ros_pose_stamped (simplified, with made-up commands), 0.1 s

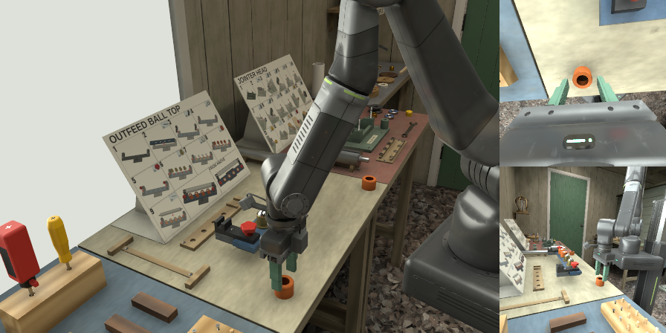R 349 270 47, 0 0 -100, 23 -97 0, 55. Base. Camera -100 785 633, 65 -62 -44, -71 -70 -4
pose: {position: {x: 0.3495, y: 0.2702, z: 0.0472}, orientation: {x: -0.993, y: -0.117, z: 0.001, w: 0.001}}
gripper: {position: 0.0547}
base: {forward: 0.0000, left: 0.0000, turn_left: 0.000}

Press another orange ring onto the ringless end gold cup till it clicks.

pose: {position: {x: 0.3500, y: 0.2713, z: 0.0305}, orientation: {x: -0.993, y: -0.117, z: 0.000, w: 0.001}}
